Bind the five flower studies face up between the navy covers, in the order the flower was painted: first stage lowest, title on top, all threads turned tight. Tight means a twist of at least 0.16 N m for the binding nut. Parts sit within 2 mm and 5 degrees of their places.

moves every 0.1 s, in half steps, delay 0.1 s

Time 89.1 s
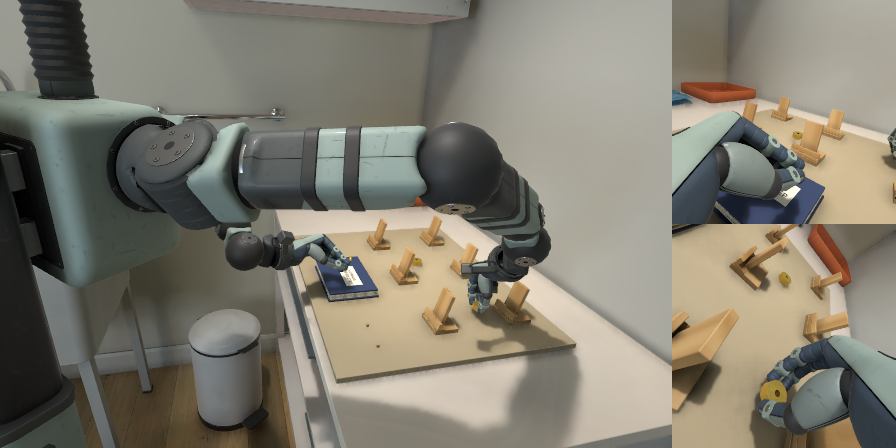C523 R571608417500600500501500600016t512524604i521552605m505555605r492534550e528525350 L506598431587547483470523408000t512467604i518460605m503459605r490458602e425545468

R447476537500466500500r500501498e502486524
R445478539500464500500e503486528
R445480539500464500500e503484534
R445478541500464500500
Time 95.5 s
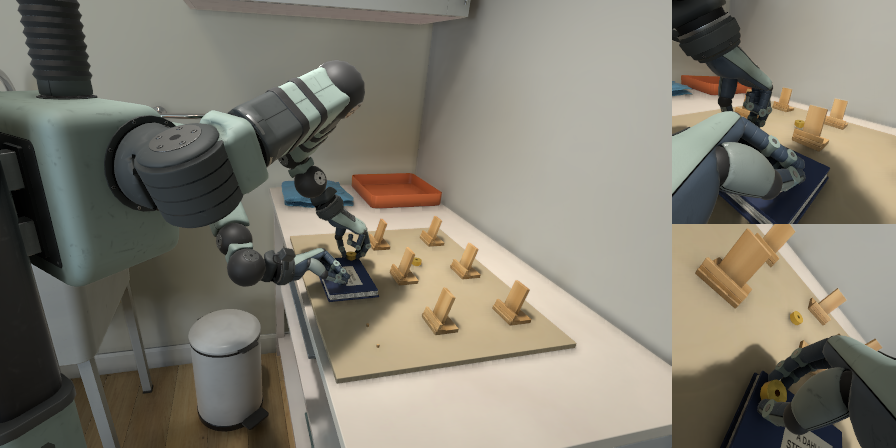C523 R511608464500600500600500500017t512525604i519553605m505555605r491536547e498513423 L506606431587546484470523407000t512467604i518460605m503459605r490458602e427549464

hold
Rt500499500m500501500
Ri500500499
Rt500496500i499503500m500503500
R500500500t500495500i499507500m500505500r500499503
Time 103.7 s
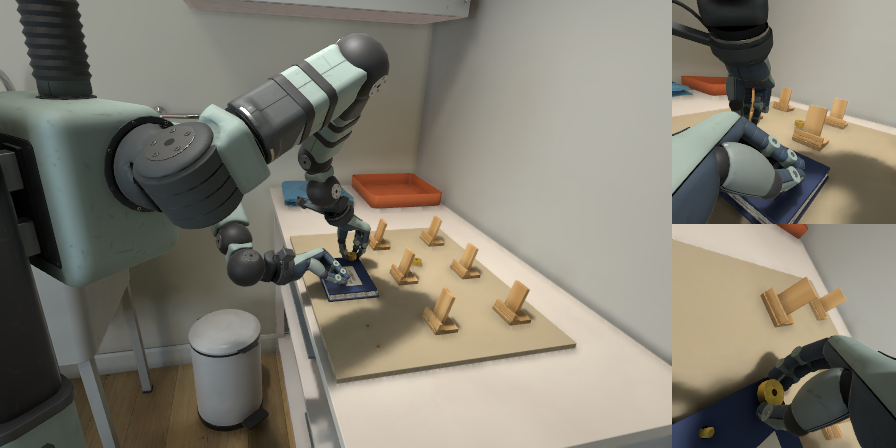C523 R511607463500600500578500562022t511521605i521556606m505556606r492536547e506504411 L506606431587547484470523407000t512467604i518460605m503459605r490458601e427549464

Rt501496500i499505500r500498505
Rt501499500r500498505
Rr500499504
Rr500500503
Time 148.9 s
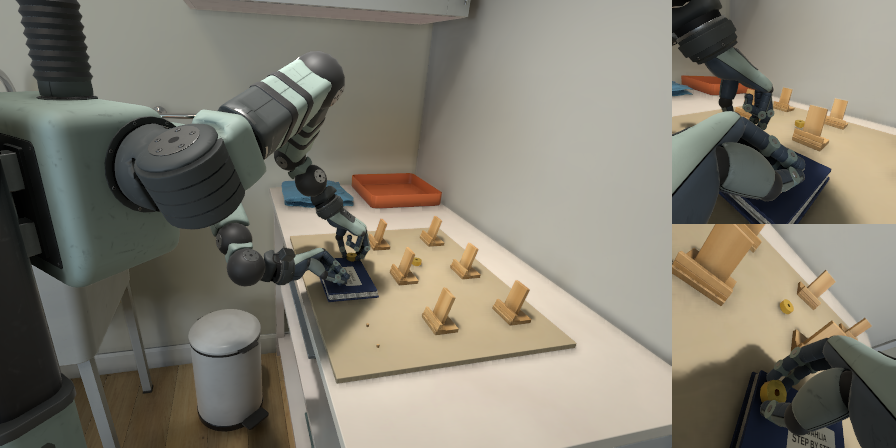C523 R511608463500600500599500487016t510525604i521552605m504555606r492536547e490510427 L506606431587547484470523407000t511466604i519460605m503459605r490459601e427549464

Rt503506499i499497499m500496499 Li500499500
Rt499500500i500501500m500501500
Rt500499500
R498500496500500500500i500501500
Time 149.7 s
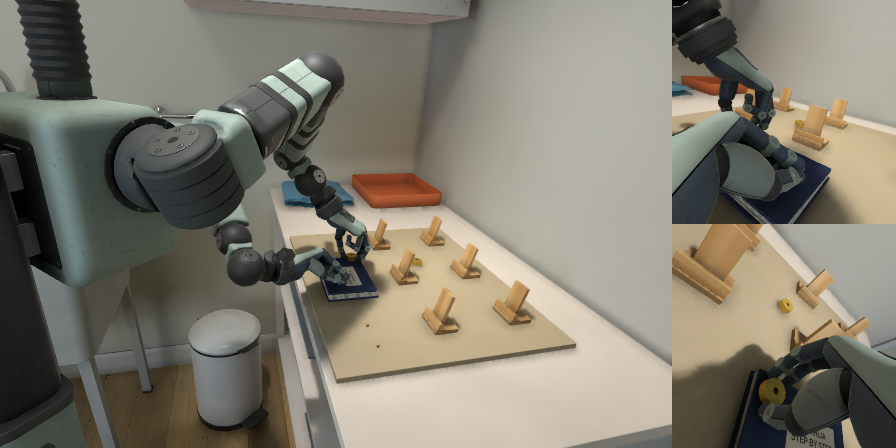C523 R511608463500600500599500486023t510522604i522557606m504558606r492536547e490510427 L506606431587547484470523407000t511466604i518460605m503459605r490459601e427549464

Ri499505499r500499504
Rt502498500i499502500m501500500r500499505
Rr500499504
Rr500499503
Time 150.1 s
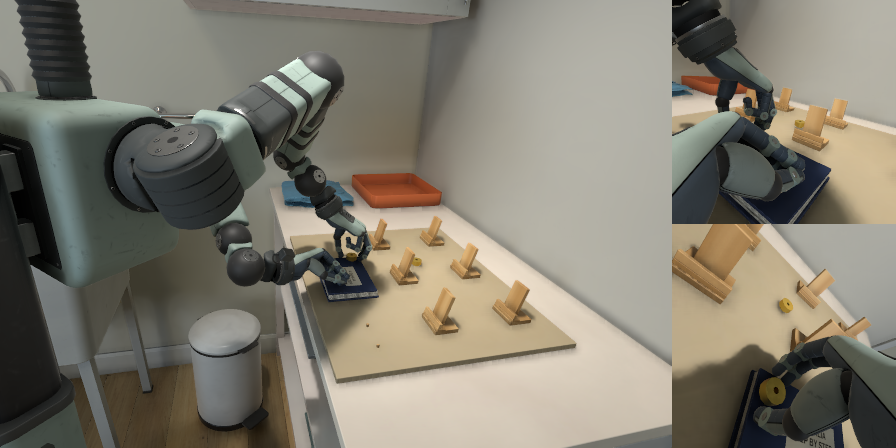C523 R511608463500600500599500487033t512517604i520562605m505562606r492534553e490510427 L506606431587547484470523407000t511466604i518460605m503459605r490459601e427549464

Rr500500502
Ri500499500
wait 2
R502500498500486500500
R502500498500468500500
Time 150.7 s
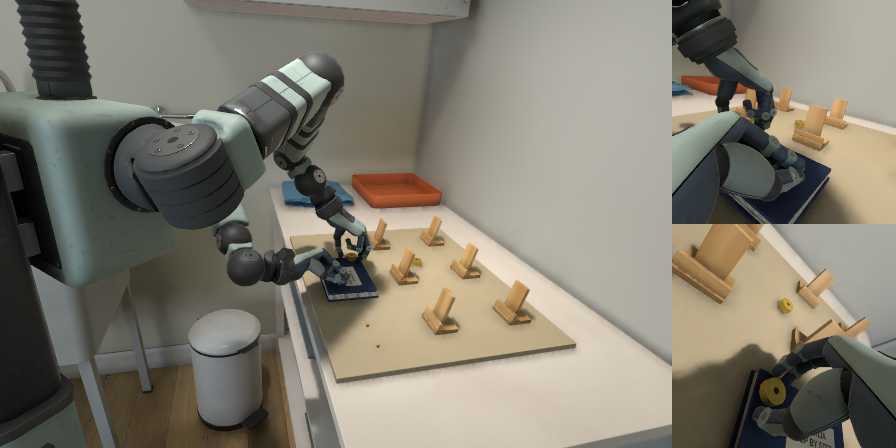C523 R511608463500600500599500488032t512517604i520561605m505562605r492534555e490510427 L506606431587546484470523407000t511466604i518460605m503459605r490459601e427549464

R502500498500444500500
R502500500500424500500
R502500498500416500500
R500498498500418500500t500501501m500498500e557480441
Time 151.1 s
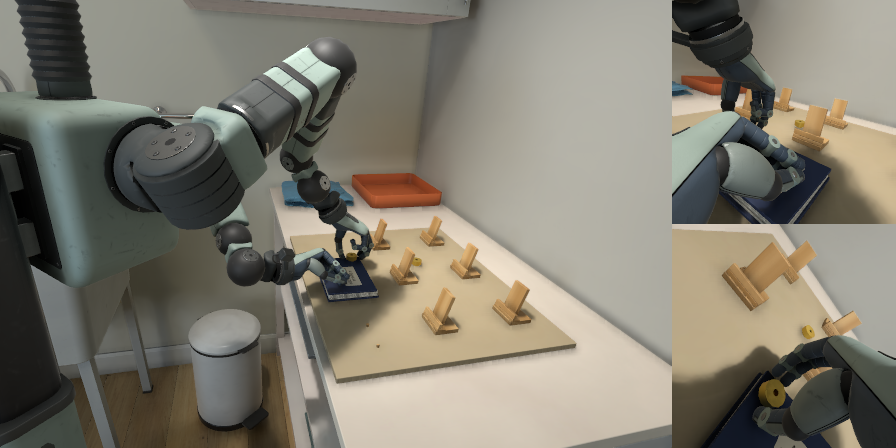C523 R511608463500600500594500533032t512517604i520561605m505562605r492534555e495505421 L506606431587546484470523407000t511466604i518460605m503459605r490459601e427549464

R500498500500436500500t500504500i500496500m500495500
R500500500500456500500t500505500m500495500
R500500500500478500500t500506500m500495500
Ri500496500m500495500 Li500499500
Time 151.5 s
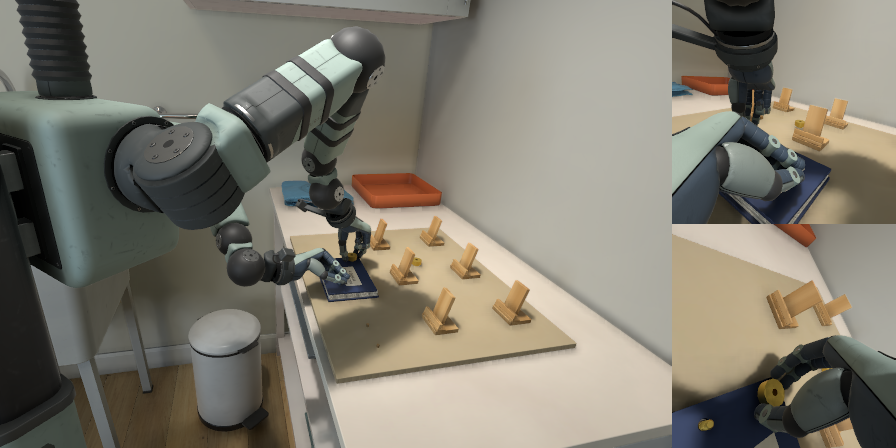C523 R511608463500600500572500569025t512520604i520558605m505557605r492534555e504502411 L506606431587547484470523407000t511466604i518460605m503459605r490459601e427549464

Rt500502500m500495500
Rt500499500i500496501m500495500
Ri500496500m500499499
Ri500495500m500500499
R498500498500506500500t501506499i499497499m500496499
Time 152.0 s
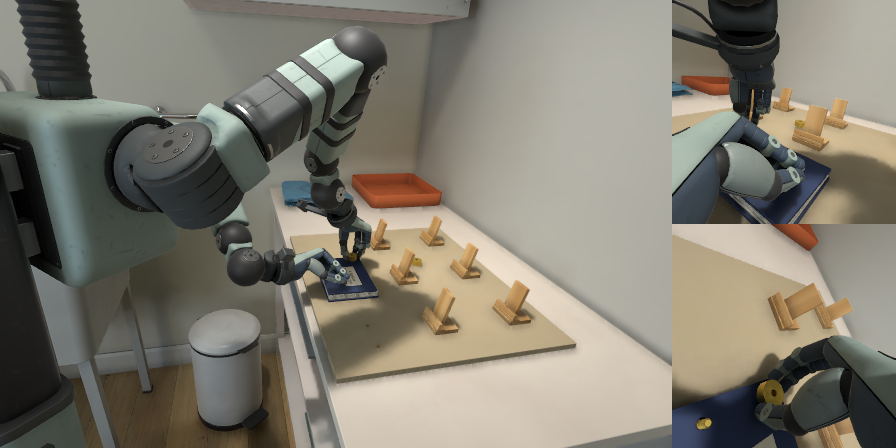C523 R512608463500600500572500570021t512520605i520554606m505553606r492534555e505502410 L506606431587547484470523407000t511466604i518460605m503459605r490459601e427549464

R498500498500512500500t501515496i499494498m500492497r500500498
R498500498500522500500t502520494i498492497m500490496
R498500500500530500500i499491497r500500497
R498500500500534500500t503517495
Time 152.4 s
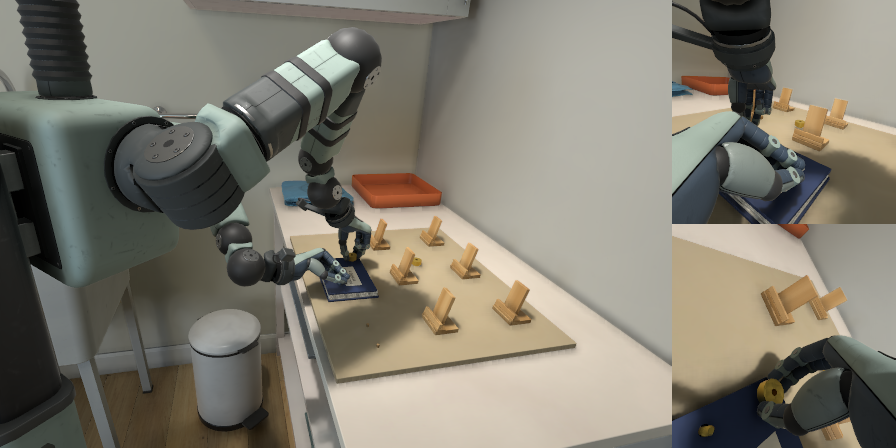C523 R511608463500600500580500560017t511523604i520553605m506552605r492534554e503502412 L506606431587547484470523407000t511466604i518460605m503459605r490459601e427549464

R498500500500536500500t504519494i498490497m499489496r500500498
R498500500500536500500t506522493m499488495r500500498
R498500498500536500500t508524491i498489496m499486494r500500498
R498500498500536500500r500500498
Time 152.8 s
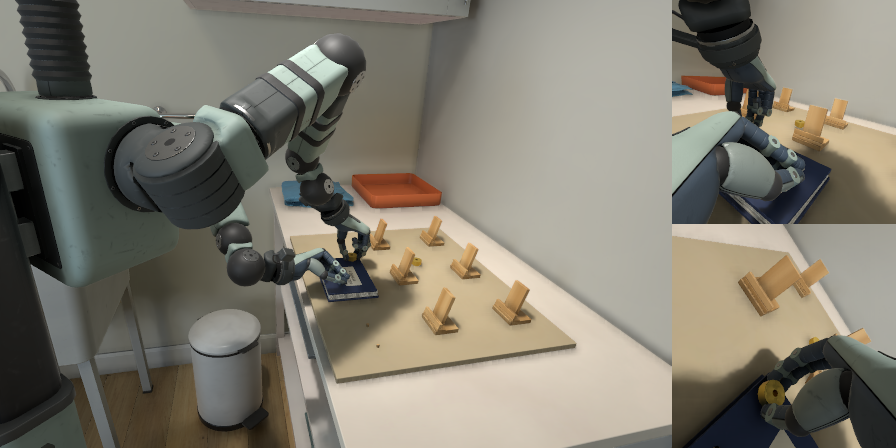C523 R511608463500600500593500537016t507524604i520552605m506553606r492534551e498504418 L506606431587547484470523407000t511466604i518460605m503459605r490459601e427549464

R498500498500538500500t511523491r500500498
R498500498500538500500t512523492m498485493r500501498
R498500500500536502500
R498500500500536502500t515523492m497484492r500501498
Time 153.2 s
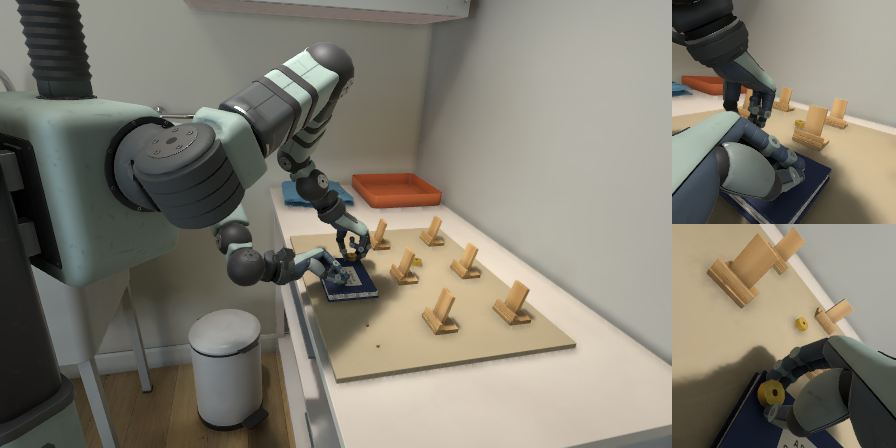C523 R512608463500600500599499511015t505525603i522551605m507553606r492535549e494507423 L506606431587547484470523407000t511466604i518460605m503459605r490459601e427549464

R498498500500534500500
R498498502500526500500t517522492i496488496m499487494r500501499
R498498506500518500500i496486495m500492497
Ri496484494m501498499
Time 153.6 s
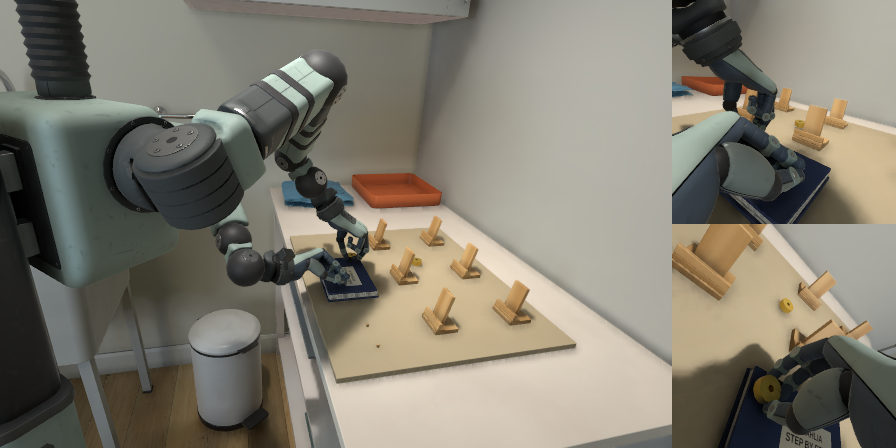C523 R511608461500600499599500489009t508527603i522553605m504544602r492536547e492510426 L506606431587547484470524407000t511466604i518460605m503459605r490458602e427549464

hold
R500498510502500500500
Rt515520491m500499500
Rt512516495i497487496 Li500499500
Rt504505499i499495499m500499500
Rt500499500i500500499m500500499
Ri500501500m500501500
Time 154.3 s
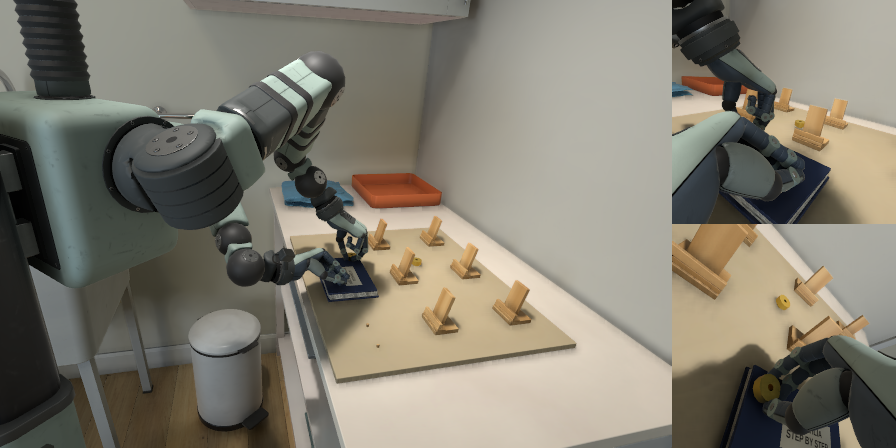C523 R511608461500600499599499486009t508527603i521554606m505544602r492536547e491510427 L506606431587547484470524407000t511466604i518460605m503459605r490458602e427549464

Rt501499500
Ri500501500m500502500
Rt502497500i500502500m500504500
Rt503493500i499506499m501512501r500499502
Rt505490501i499507500m501518503r500499504
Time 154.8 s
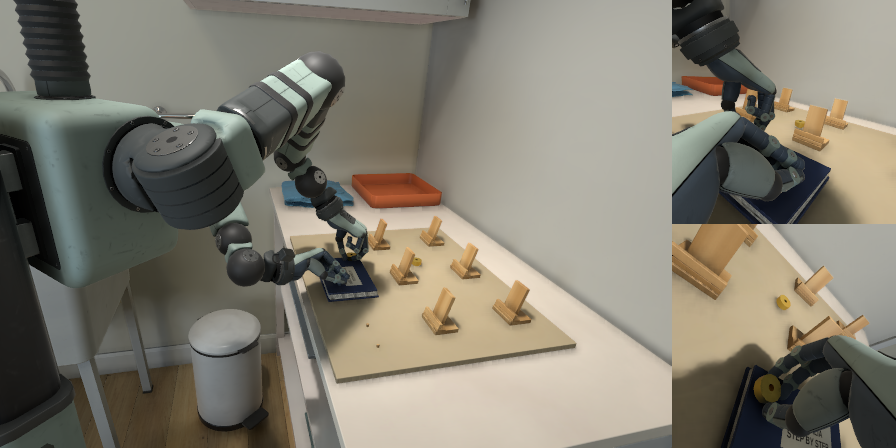C523 R511608461500600499599500486014t508525603i522557606m504546602r492536547e491511427 L506606431587547484470524407000t511466604i518460605m503459605r490458601e427549464

Rt504493501i499504500m502519503r500499504
Rt502497501m501511502r500499505
Rm500501501r500499504
Rt500501500m500497500r500499504
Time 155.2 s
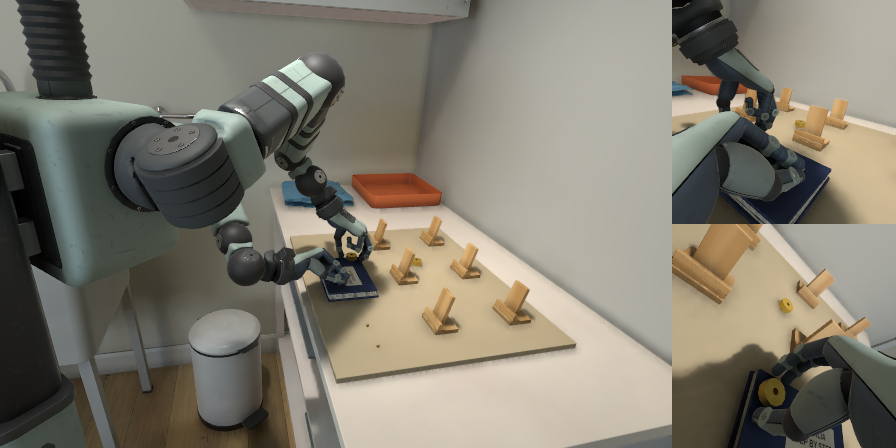C523 R511608463500600500599500486035t512516604i520562606m506565605r492534552e491510427 L506606431587546484470523407000t511466604i518460605m503459605r490459601e427549464

Rm500496500 Li500498500
Rm500498500 Lt500497499
hold
hold
R500500500500488500500
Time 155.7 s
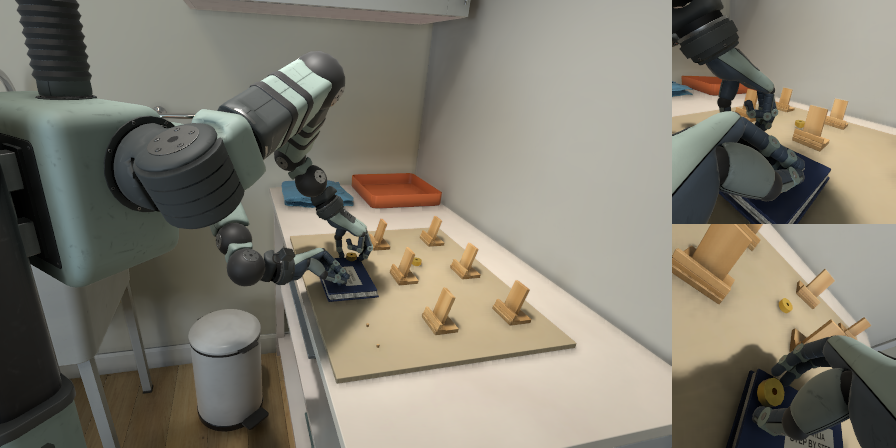C523 R511608463500600500599500487033t512517604i520562606m506562605r492533555e491510427 L506606431587546484470523407000t511466604i518460605m503459605r490459601e427549464

R500500502500472500500
R500500502500452500500
R500500500500436500500
R500498498500430500500
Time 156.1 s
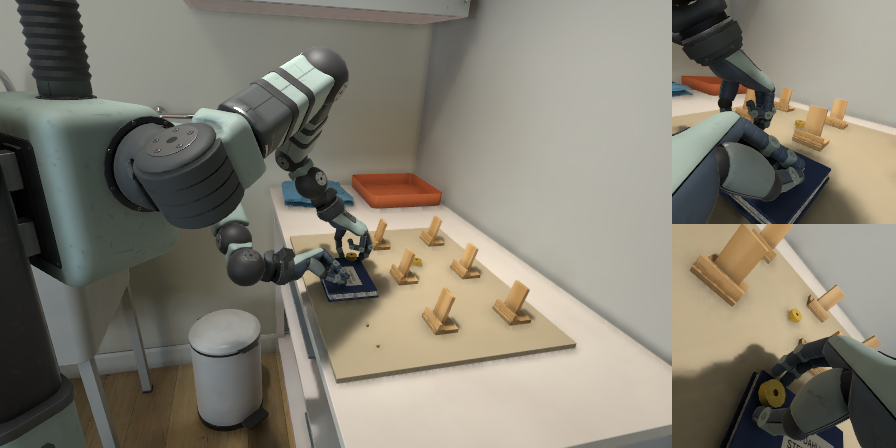C523 R511608463500600500600500507033t512517604i520562606m506562605r492533555e493508424 L506606431587546484470523407000t511466604i518460605m503459605r490459601e427549464

R498498500500432500500t500501500i500497500m500498500e543480455
R498500500500446500500t500505500i500494500m500495500 Lt501497499
R500500498500464500500
R500500500500482500500t500505500i500494500m500495500
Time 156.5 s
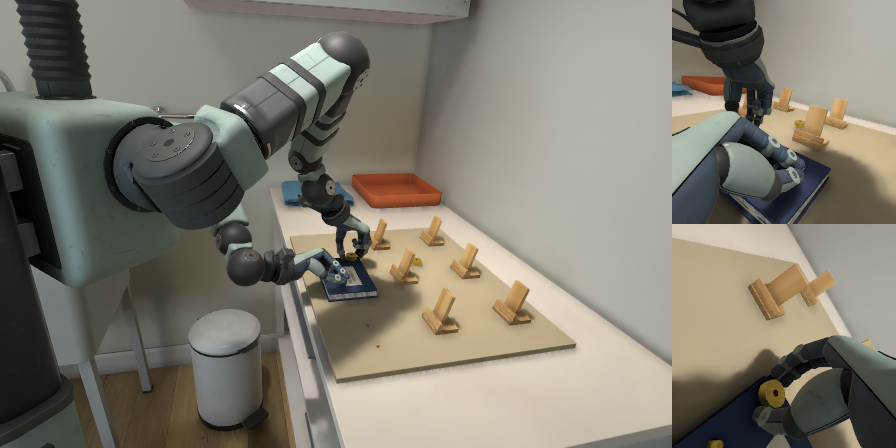C523 R511608463500600500585500552029t512518604i520560606m506560605r492533555e500503416 L506606431587547484470523407000t511466604i518460605m503459605r490458601e427549464

Rt500504500i500494500m500495500
Rt500499500i499494500m500495500
Rt501500500i499497500m500499500
Rt501510497i499495498m500497498r500500499
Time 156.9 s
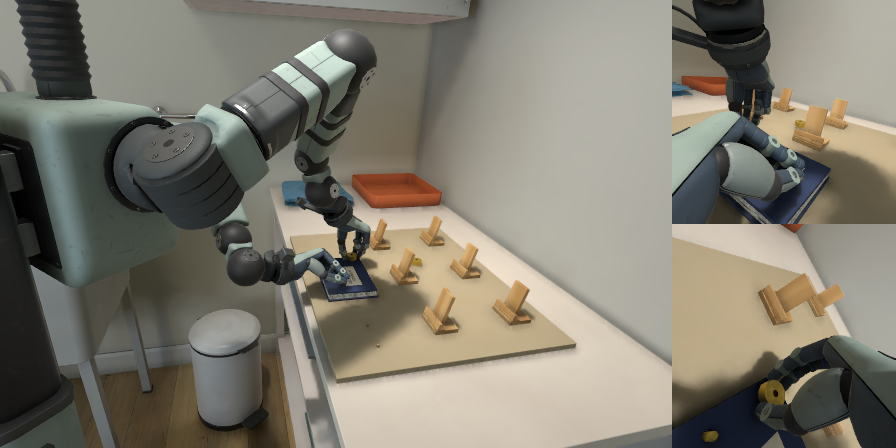C523 R511608463501600500581500559021t512520605i520553606m506554606r492533555e502502414 L506606431587547484470523407000t511466604i518460605m503459605r490459601e427549464

Rt502520494i499492497m499493497r500500498
R498500498500504500500t503526491i498489495m499490495r500500497
R500500498500512500500t503524492i498488496
R500500500500522500500i498487496m500489496r500500498
R500498500500530500500r500500498 Li500499500
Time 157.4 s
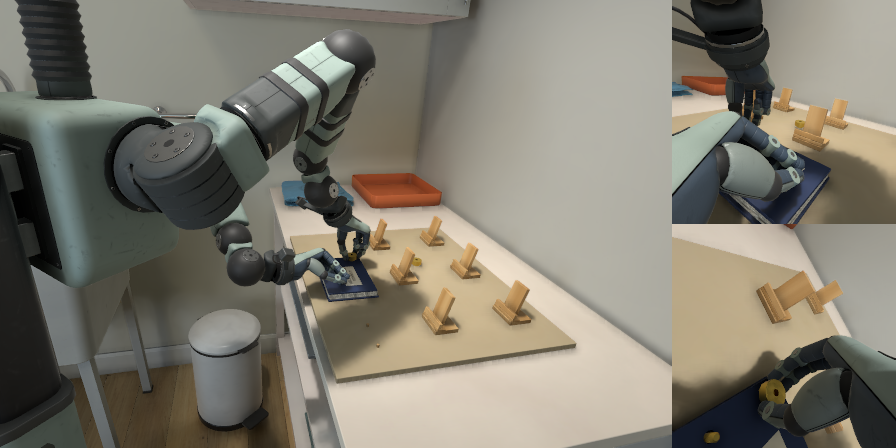C523 R511608463500600500583500556017t511524604i520553605m505553605r492534553e501503415 L506606431587547484470523407000t511466604i518460605m503459605r490458601e427549464

R500498500500536500500t505523492r500500498
R500500498500536500500
R500500498500536500500t508524492m499489495r500500498
R500500498500536500500
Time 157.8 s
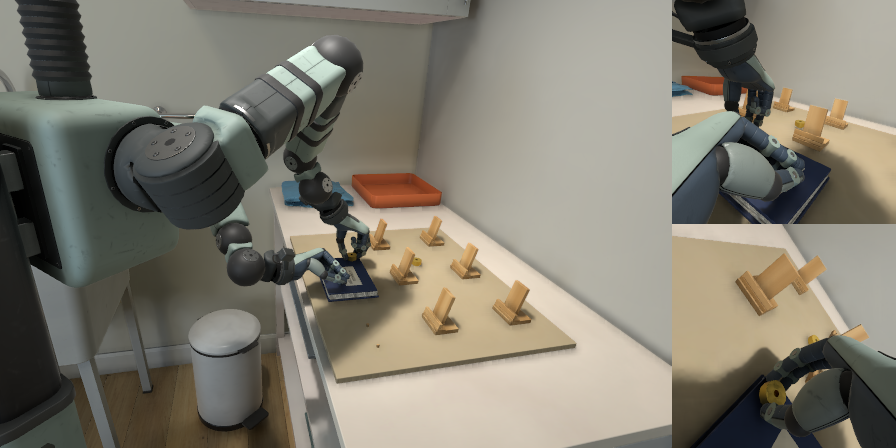C523 R511608463500600500594500534017t509523604i521551605m506554605r492534551e497505420 L506606431587547484470523407000t511466604i518460605m503459605r490459601e427549464

R500500496500536500500
R500500494500536500500t505522491i498491496m499487494r500501498
R502500494498536500500
R500500494498534500500
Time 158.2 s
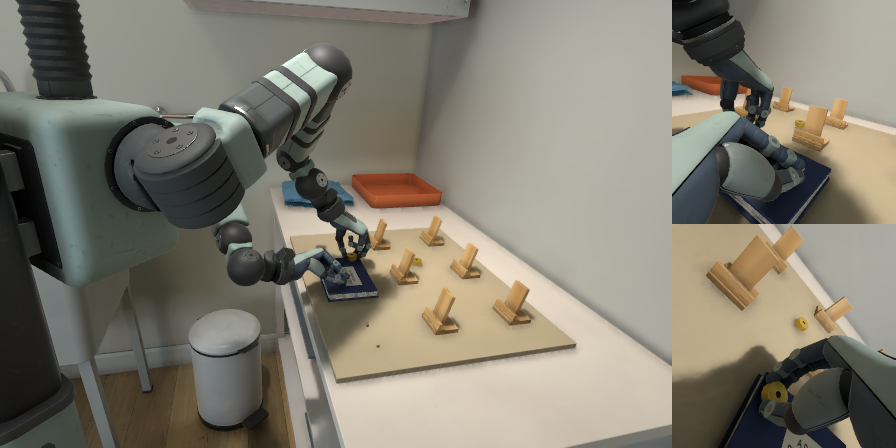C523 R511608464500600501600500508015t510525604i521550605m506556606r492534549e493508424 L506606431587546484470523407000t511466604i518460605m503459605r490459601e427549464

R500500494500528500500t508521492m499485493r500501499
R500500492500518502500
R500500492498510502500
Rt510521492m498483492r499501500
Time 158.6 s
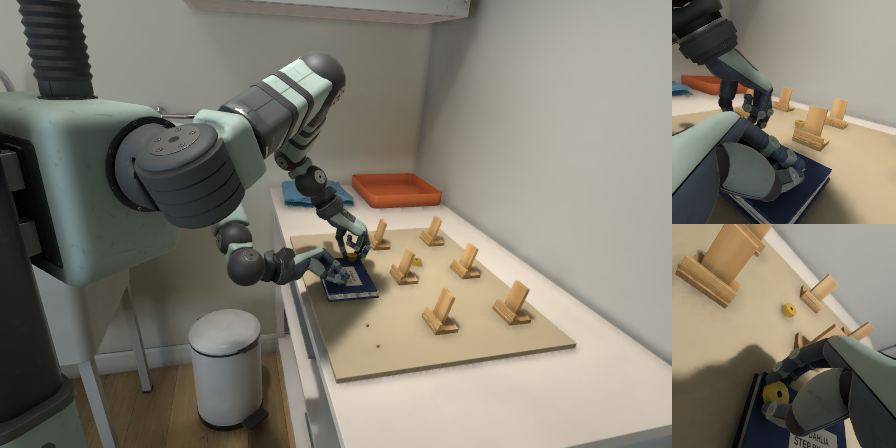C523 R511608464500600501599500489015t508526603i521549604m507557606r492535547e491510426 L506606431587546484470523407000t511466604i518460605m503459605r490459601e427549464

hold
hold
Rt506511497i498496499m498491497
Rt499500500i499500500m499500500r501499500
Ri500501500
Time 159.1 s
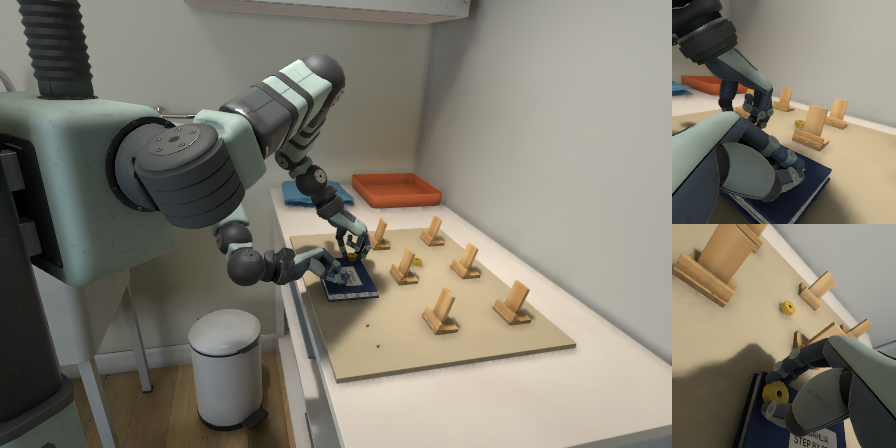C523 R511608464500600500599500487016t509525604i521550605m507557605r491536547e491510427 L506606431587546484470523407000t511466604i518460605m503459605r490459601e427549464

Rt500499500m500501500
Ri500500499
Rt500499500m500501500
R500500496t501495500i499504500m500504500
Rt502493500i500509500m499506499r500499504
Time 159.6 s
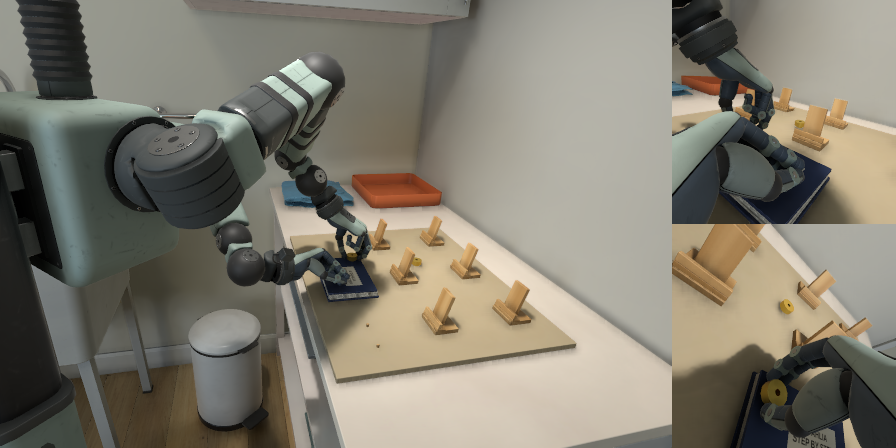C523 R511608463500600500599500486020t508523604i522553605m507559606r492535547e491511427 L506606431587546484470523407000t511466604i518460605m503459605r490459601e427549464

Rt503495500i499510500m499504499
Rt503497501i498508500m499500500r500499505
Ri498502500m499498500r500500505
hold
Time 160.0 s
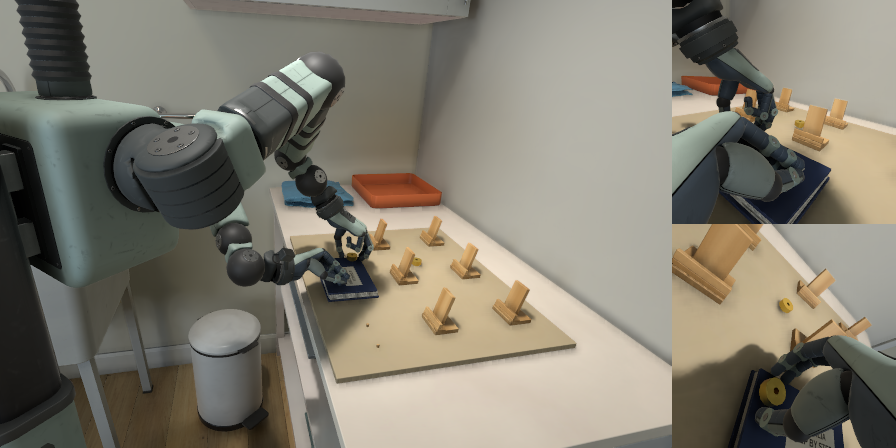C523 R511608463500600500599500486033t511517604i521563605m506564605r492534551e491511427 L506606431587546484470523407000t511466604i518460605m503459605r490458601e427549464

Rt501500500i500498500
Rm500499500
Rr500500501
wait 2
R500492500t500497500i500503500m500503500
R500484500
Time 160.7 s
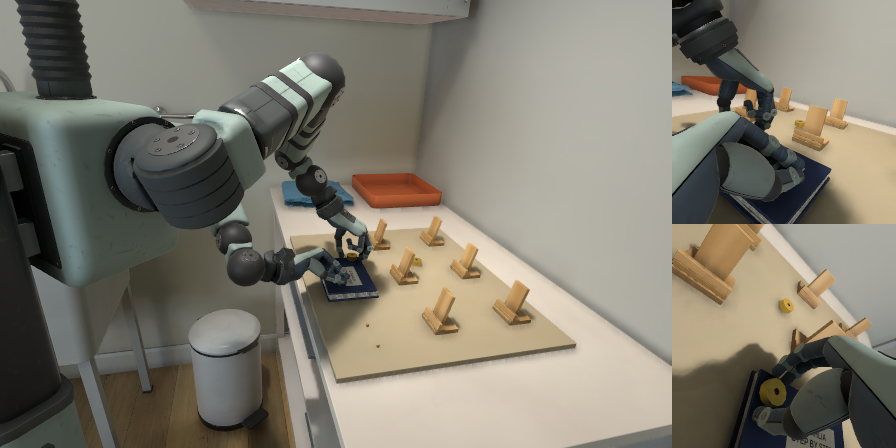C523 R511608463500600500599500487032t512517604i520562605m506562605r492534556e491511427 L506606431587546484470523407000t511466604i518459605m503459605r490459601e427549464

R502470500500498500500
R504464498500496500500
R512470500500486500500
R520480502500476500500
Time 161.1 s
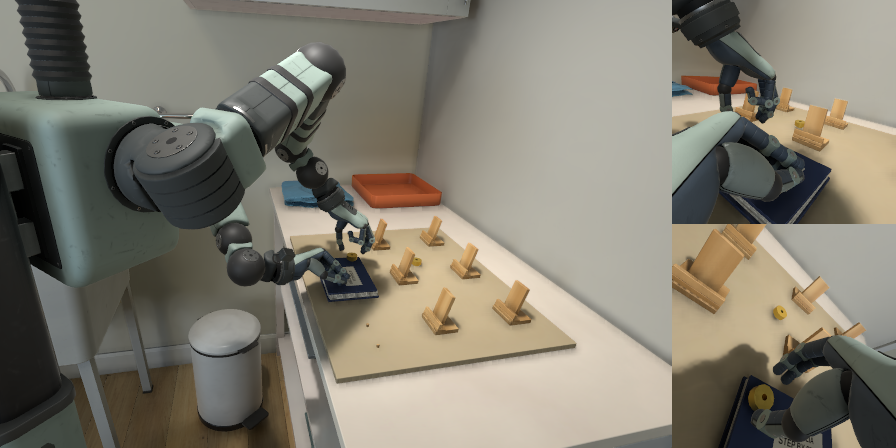C523 R512603463500600500599500488038t512514604i520564605m506565605r492534556e491506425 L506606431587546484470523407000t511466604i518459605m503459605r490459601e427549464

R528490503500470500500
R534498505500466500500
R536502503500462500500 Li500500499
R536502503500462500500
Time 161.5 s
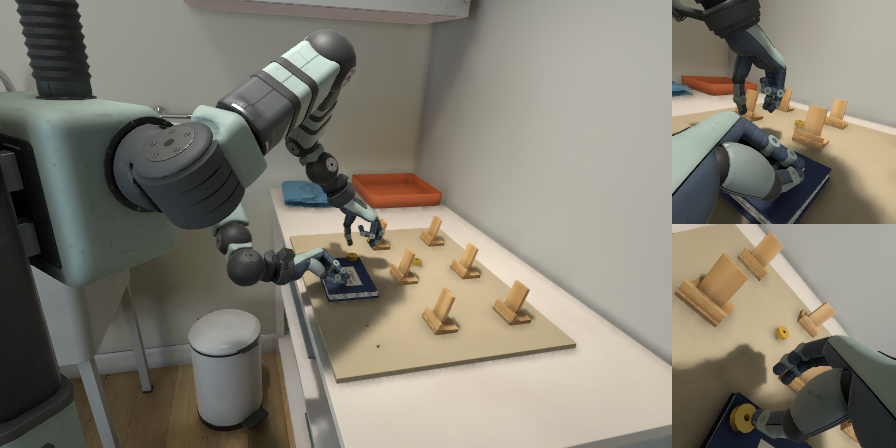C523 R517600464500600500600500509038t512514604i520565605m506565605r492534556e495502420 L506606431587546484470523407000t511466604i518459605m503459605r490459601e427549464

R534500503500462500500
R534500505500462500500 Lt501496499
R534500505502462500500
R536500503502462500500
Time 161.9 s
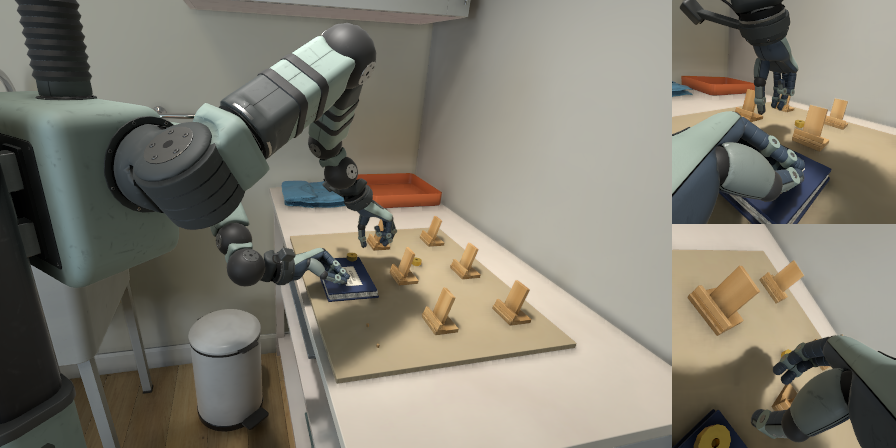C523 R525601465500600499593500537038t512514604i520565605m506565605r492534556e502501412 L506606431587547484470523407000t511467604i518460605m503459605r490459601e427549464

R536502503500462500500e537506461
R534500503500462500500e535510463
R534502503500462500500e531510465 Lt501497499
R534500503500462498500e527512467 L498512498
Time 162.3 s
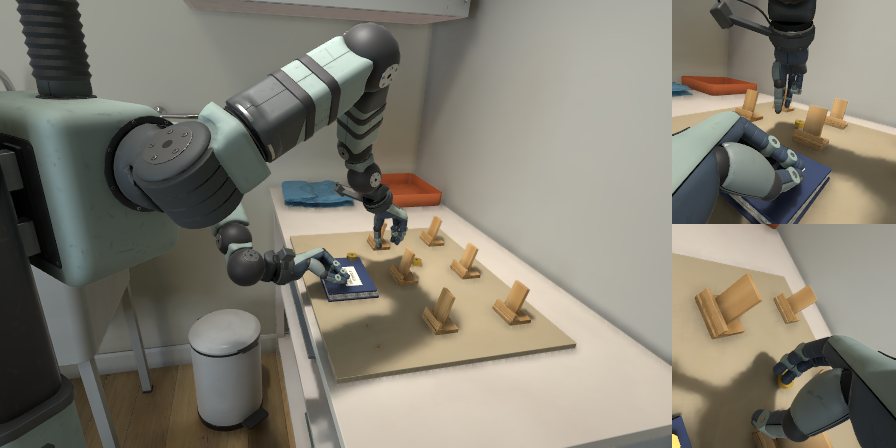C523 R533601466500600500578500562038t512514604i520565605m506565605r492534556e510501404 L506606431587547484470523407000t511466604i518460605m503459605r490459601e427548464

R534500505500462498500
R534500505500462500500
R536502503500462500500
R534502503500462500500
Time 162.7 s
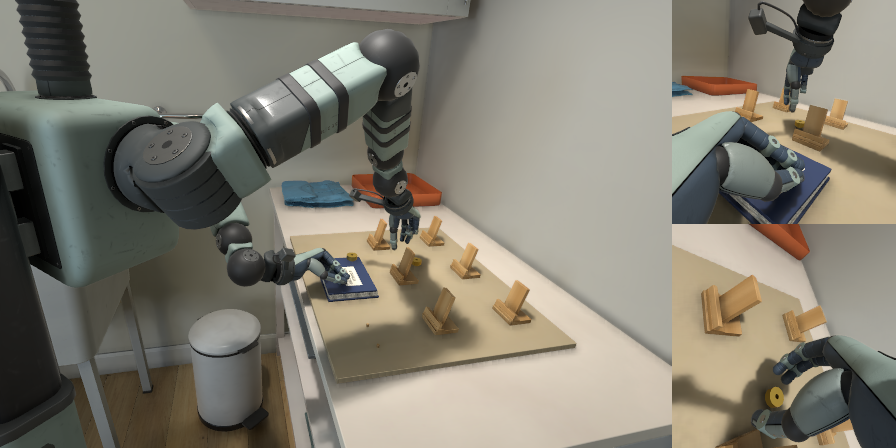C523 R541601468500600500558500582038t512514604i520565605m506565605r492534556e515504397 L506606431587547484470523407000t511467604i518460605m503459605r490459601e427549464

R532502505500464500500
R532504503500466500500
R526510504500470500500
R520516502500478500500
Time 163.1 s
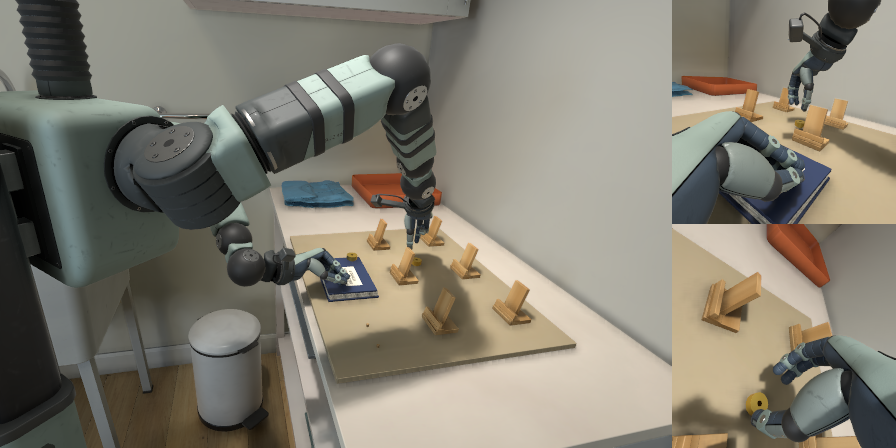C523 R548602469500600500533500594038t512514604i520565605m506565605r492534556e519508395 L506606431587547484470523407000t511467604i518460605m503459605r490459601e427549464

R512518502500486500500 Li501499500
R504514500
R500506500
hold
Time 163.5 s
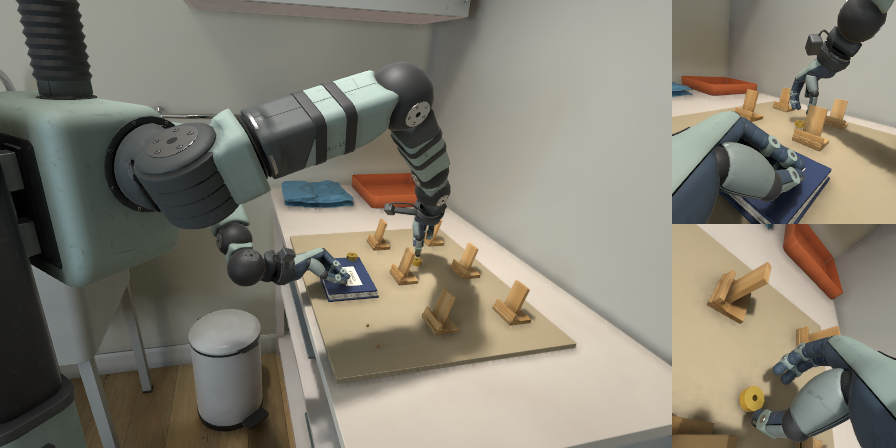C523 R551605469500600500522500598038t512514604i520565605m506565605r492534556e520513396 L506606431587547484470523407000t511467604i518460605m503459605r490459601e427549464

hold
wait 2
R498504500
R498512500
R498520500
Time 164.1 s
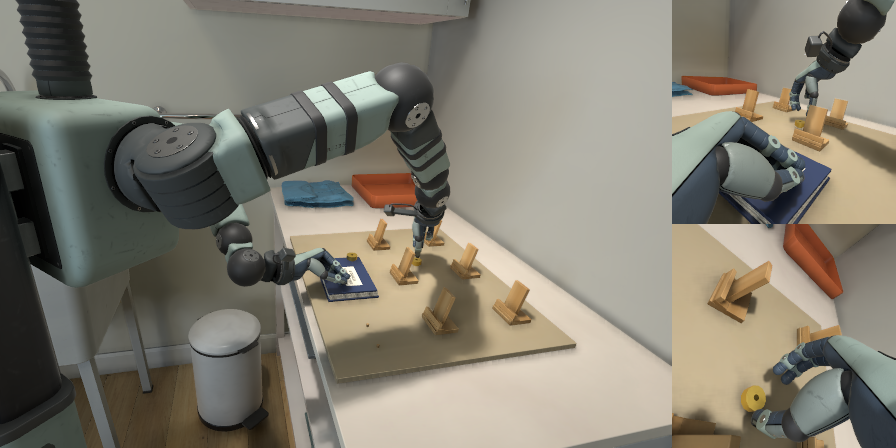C523 R551606469500600500522500598038t512514604i520565605m506565605r492534556e520513396 L506606431587547484470523407000t511467604i519460605m503459605r490459601e427549464

R498524500
R498526500
R500522500t500502500i500499500m500498500
R500516498t500506500i500496500m500495500
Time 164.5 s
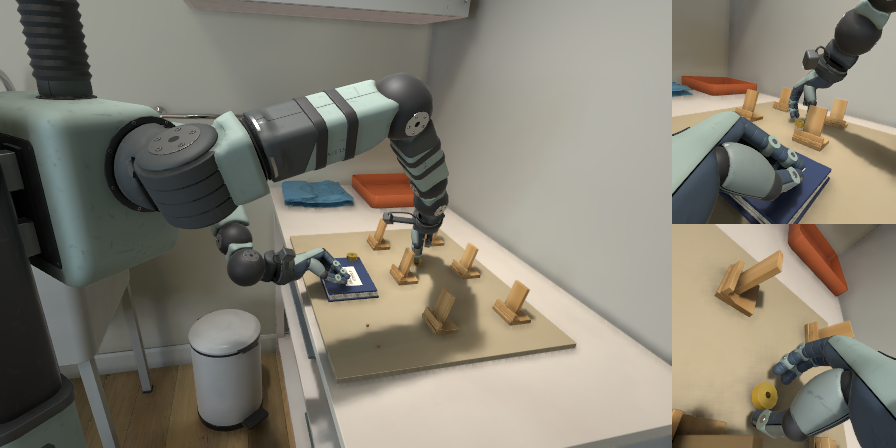C523 R551611469500600500522500598038t512514604i520565605m506565605r492534556e521517397 L506606431587547484470523407000t511467604i519460605m503459605r490459601e427549464

R498508500
R498504500t500505500i500496500m500495500
Rt500504500i500496500m500495500
Rt500504500i500496500m500495500
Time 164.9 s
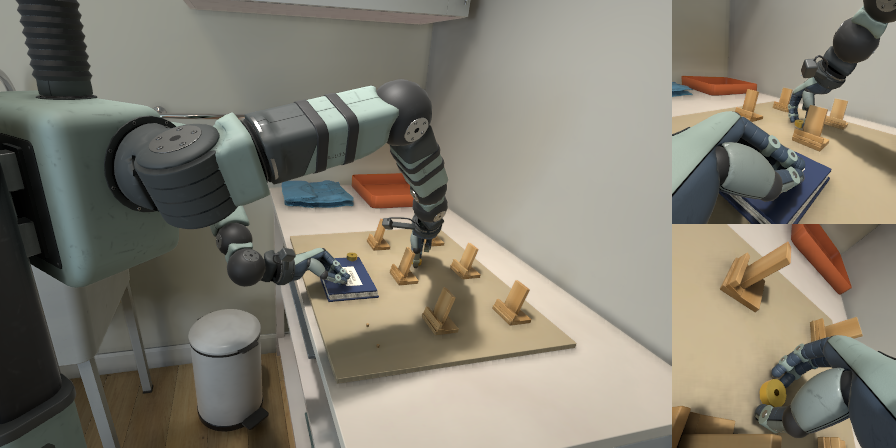C523 R551613469500600500522500598028t512520604i520561605m506560605r492534556e521519398 L506606431587547484470523407000t511467604i519460605m503459605r490459601e427549464

Rt500504500i500496500m500495500 Li500499500
Rt500502500i500496500m500497500
Rt500499500i500496501m500500499
Ri500496500m500501499
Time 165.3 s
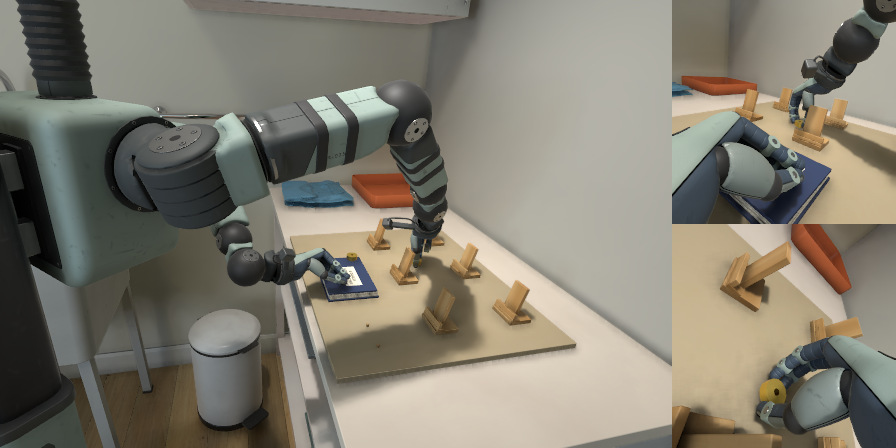C523 R551613469500600500522500598021t512522605i520556605m506556606r492534556e521519398 L506606431587547484470523407000t511467604i518460605m503459605r490459601e427549464

Rt500502500i500499500m500499500
Rt501509498i500498499m500496499r500500499
Rt502516496i499496498m499493498r500500497
Rt501514496i499495498
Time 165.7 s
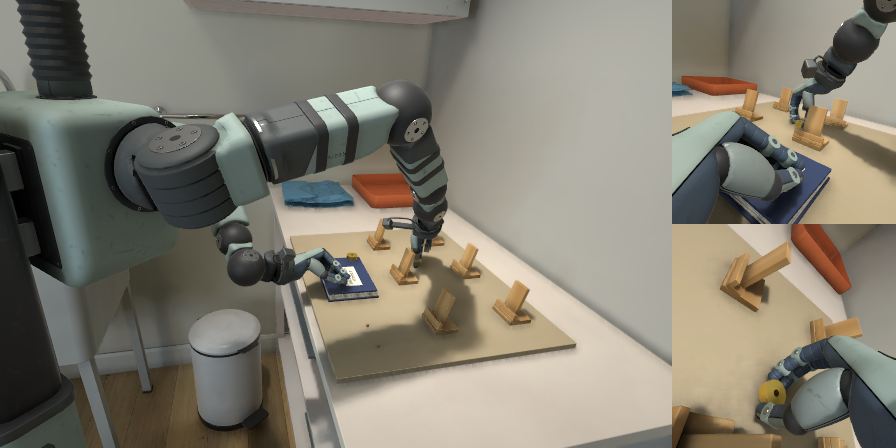C523 R551613469500600500522500598020t512522605i520554606m506555605r492534555e521519398 L506606431587547484470523407000t511467604i518460605m503459605r490459601e427549464

R498492500i499494498m500493498
R498482498500498500500t501511497i499493498r500500498
R494474498500494500500r500500498
R486470498500486500500r500500498
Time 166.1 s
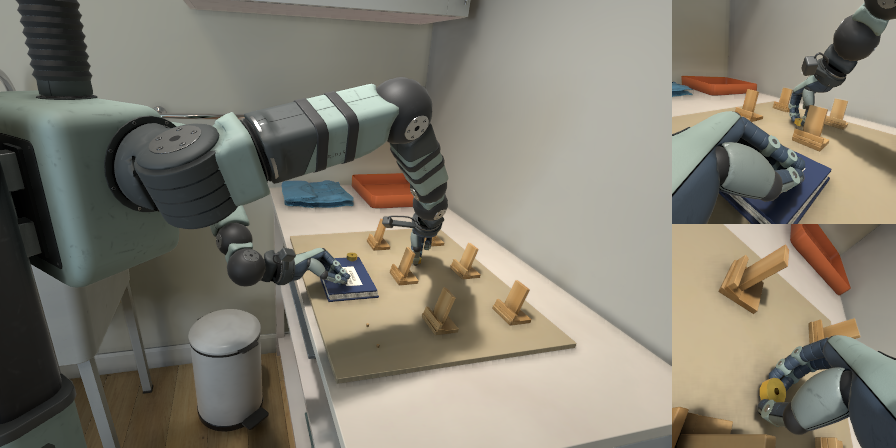C523 R551612469500600500522500598018t513524604i520555605m506555605r492534552e521517397 L506606431587547484470523407000t511467604i518460605m503459605r490459601e427549464

R476474496500476500500
R470480497500470500500r500500498
R466488495500464500500
R466490495500462500500
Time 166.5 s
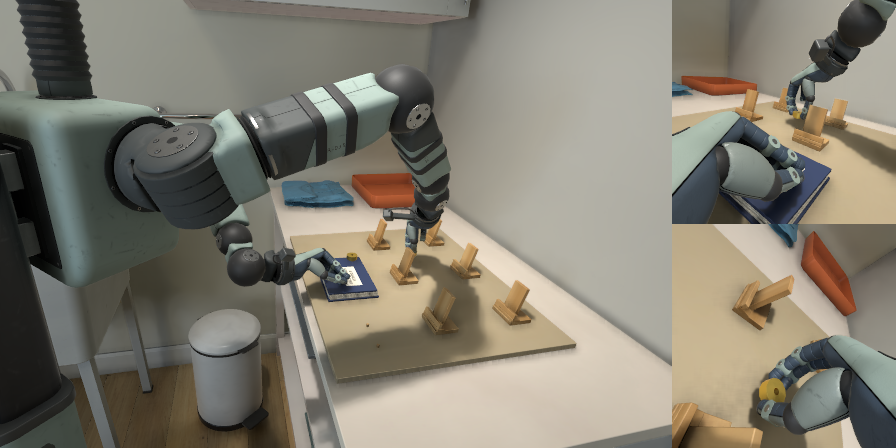C523 R547606468500600500506500600018t513524604i520554605m506554605r492534550e521513396 L506606431587547484470523407000t511467604i518460605m503459605r490459601e427549464

R466490495500462500500r500501498
R464488495498462500500
R464488495498462500500
R464488495500464500500
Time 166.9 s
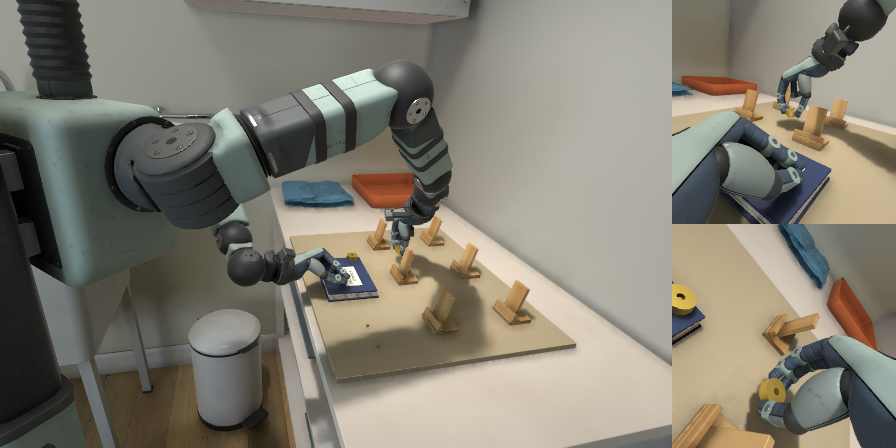C523 R539604467500600500477500597018t513524604i520554605m506554605r492535548e520512396 L506606431587547484470523407000t511467604i518460605m503459605r490459601e427549464

R466490495500464500500r499501499
R466490493500462500500
R464490495500462500500
R464490495500462500500
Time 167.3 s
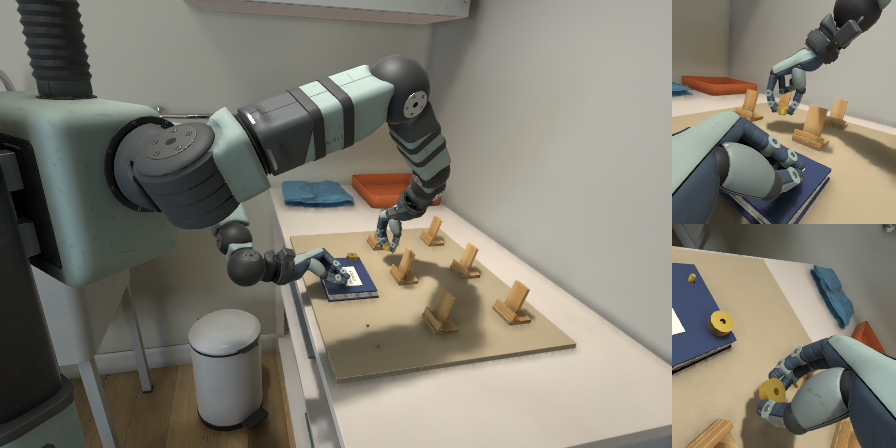C523 R532602466500600500451500587018t513524604i520554605m506554605r491536547e519510397 L506606431587547484470523407000t511467604i518460605m503459605r490459601e427549464

R464490495500462500500
R466488495500464500500 Li500499500
R466488495500464500500
R464490493498462500500
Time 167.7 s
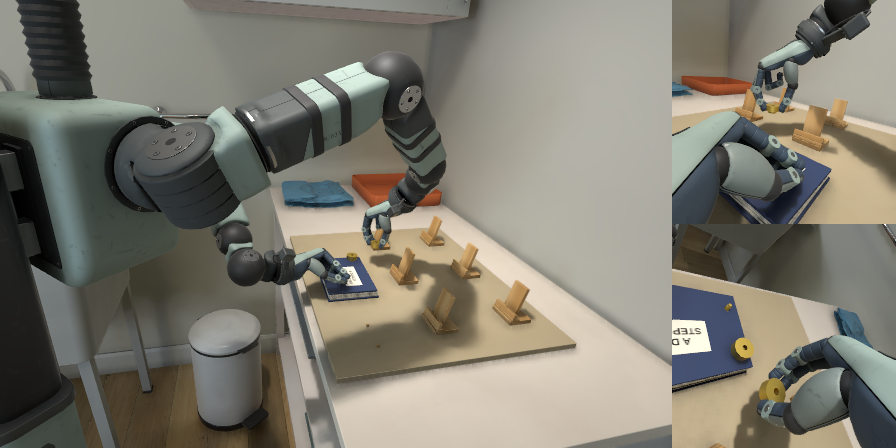C523 R524600464501600500429500570018t513524604i520554605m506554605r491536547e517509400 L506606431587547484470523407000t511467604i518460605m503459605r490459601e427549464

R462490495498462500500
R460492495500462500500
R454496493500462502500
R446500491500464502500
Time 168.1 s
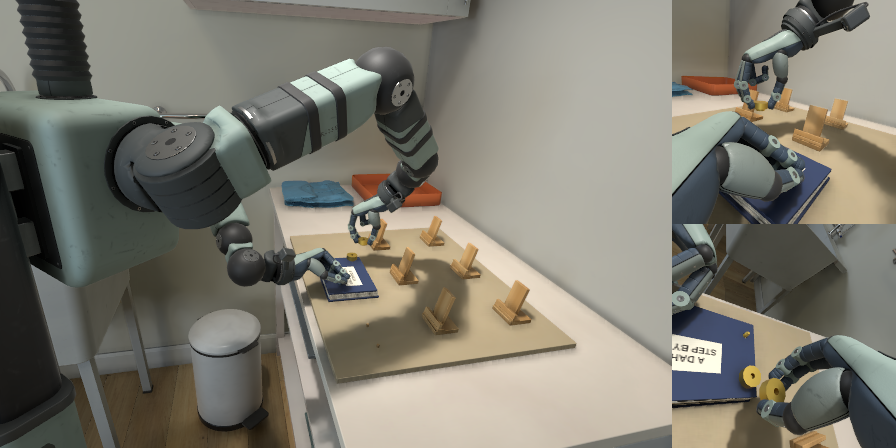C523 R517598463501600500412501547018t513524604i520554605m506554605r491536547e514508404 L506606431587547484470523407000t511467604i518460605m503459605r490459601e427549464

R438504489500464500500e480492524
R436508489500464500500e476490524
R442516491500470500500e478498526
R452520493500478500500
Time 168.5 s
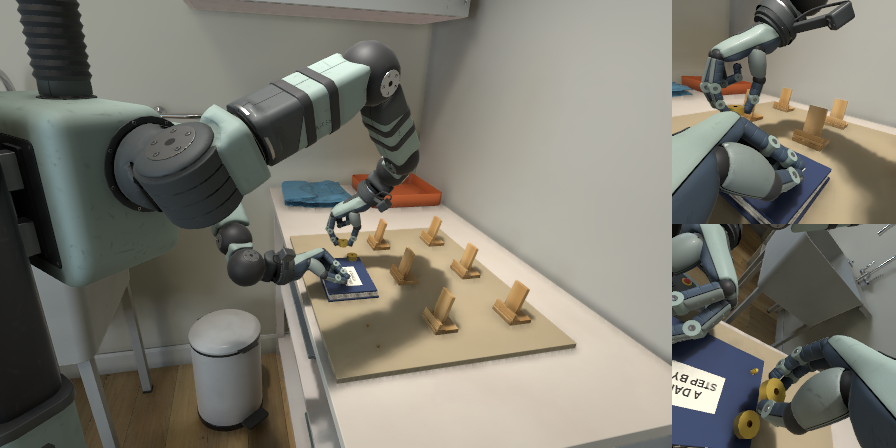C523 R504599461500600500402500521018t513524604i520554605m506554605r491536547e509506408 L506606431587547484470523407000t511467604i518460605m503459605r490459601e427549464

R470518497500488500500
R486512498500494500500
R494506498
hold
